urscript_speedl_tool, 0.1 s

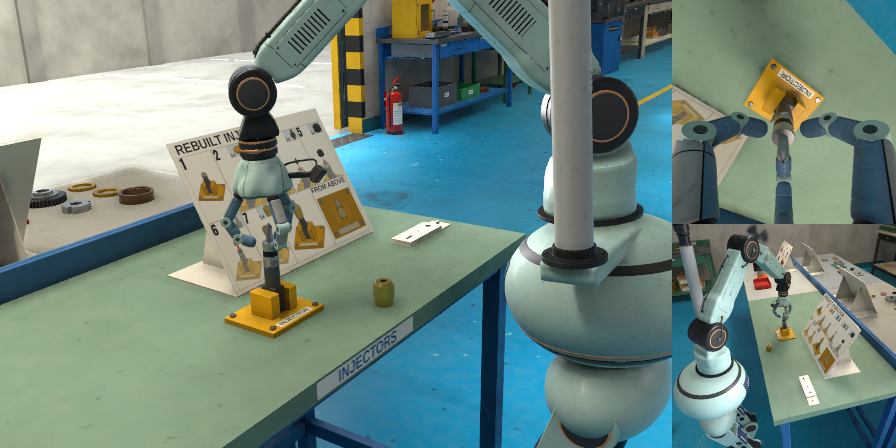R -126 405 1134, 3 100 0, -52 2 -85, 40, tips 0 -28 132, 24 14 132, -24 13 132. Base. Camera 1382, -1 31 95, 100 4 0

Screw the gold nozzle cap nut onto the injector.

speedl(in_tool([0.001, -0.001, -0.095, 0.00, 0.00, 0.00]), a=5)
rq_move(173)
set_thumb([0.000, 0.000, 0.000])
set_index([0.000, 0.000, 0.000])
set_middle([0.000, 0.000, 0.000])
set_base([0.000, 0.000, 0.00])
